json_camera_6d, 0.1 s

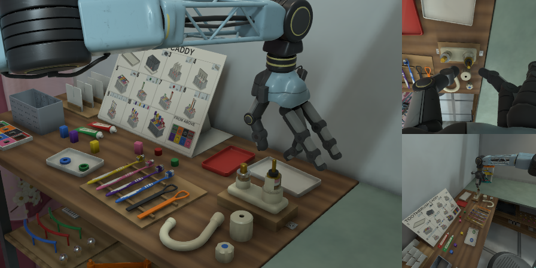R 161 26 1095, 1 90 43, 74 29 -60, 43, tips 0 -34 176, 30 125 157, 0 32 178, -30 125 157. Camera 683, 0 -90 -44
{"arm": {"position": [0.161, 0.026, 1.095], "rotation": [0.668, -0.326, 0.669, 0.744, 0.285, -0.604], "gripper": 0.043, "thumb": [0.000, -0.034, 0.176], "index": [0.030, 0.125, 0.157], "middle": [0.000, 0.032, 0.178], "ring": [-0.030, 0.125, 0.157]}}

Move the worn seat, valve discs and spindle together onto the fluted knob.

{"arm": {"position": [0.162, 0.053, 1.106], "rotation": [0.668, -0.326, 0.669, 0.744, 0.286, -0.604], "gripper": 0.042, "thumb": [0.000, -0.034, 0.176], "index": [0.030, 0.125, 0.157], "middle": [0.000, 0.032, 0.178], "ring": [-0.030, 0.125, 0.157]}}
